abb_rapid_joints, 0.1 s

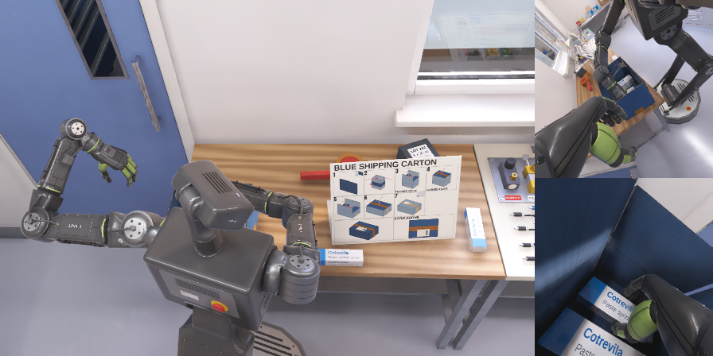R joints 62 -14 -92 71 80 -56 -23, 281 252 856, -7 -8 -99, -28 96 -6, 39, tips 15 19 125, 21 73 126, 4 72 125, -13 72 122, -27 70 109. L joints 120 107 -97 105 122 -107 -65, 234 466 1101, -10 5 -99, -22 97 7, 52, tips 15 -13 124, 21 -80 125, 4 -80 125, -13 -81 122, -27 -83 110. Torso joints 469. Base. Camera -472 -417 2331, 55 28 -79, 36 -93 -7
T_ROB_R: MoveAbsJ [62.1,-14.3,-92.3,71.4,80.4,-56.0,-23.1], vmax, fine, tool0;
T_ROB_R: g_MoveTo 38.6;
T_ROB_R: Set_thumb [15.5,18.9,124.5];
T_ROB_R: Set_index [20.8,72.7,125.7];
T_ROB_R: Set_middle [3.9,72.4,125.3];
T_ROB_R: Set_ring [-12.7,71.7,121.8];
T_ROB_R: Set_little [-27.5,69.9,109.0];
T_ROB_L: MoveAbsJ [120.0,107.0,-96.9,105.1,122.0,-107.4,-65.1], vmax, fine, tool0;
T_ROB_L: g_MoveTo 52.3;
T_ROB_L: Set_thumb [15.0,-13.1,124.2];
T_ROB_L: Set_index [21.2,-80.5,125.4];
T_ROB_L: Set_middle [3.8,-80.3,125.2];
T_ROB_L: Set_ring [-12.5,-80.9,121.6];
T_ROB_L: Set_little [-27.1,-82.9,109.7];
Set_torso [468.5];
Set_base [0.0,0.0,0.0];

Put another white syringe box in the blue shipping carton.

T_ROB_R: MoveAbsJ [62.1,-14.4,-92.4,71.3,80.4,-56.0,-23.1], vmax, fine, tool0;
T_ROB_R: g_MoveTo 40.5;
T_ROB_R: Set_thumb [15.5,16.9,124.5];
T_ROB_R: Set_index [20.8,74.7,125.8];
T_ROB_R: Set_middle [3.9,74.4,125.3];
T_ROB_R: Set_ring [-12.7,73.7,121.8];
T_ROB_R: Set_little [-27.5,71.9,110.0];
T_ROB_L: MoveAbsJ [116.6,93.0,-100.9,90.2,123.0,-107.9,-79.1], vmax, fine, tool0;
T_ROB_L: g_MoveTo 63.2;
T_ROB_L: Set_thumb [14.9,-7.5,124.2];
T_ROB_L: Set_index [21.2,-86.0,125.3];
T_ROB_L: Set_middle [3.8,-85.9,125.2];
T_ROB_L: Set_ring [-12.5,-87.1,121.5];
T_ROB_L: Set_little [-27.0,-87.0,109.5];
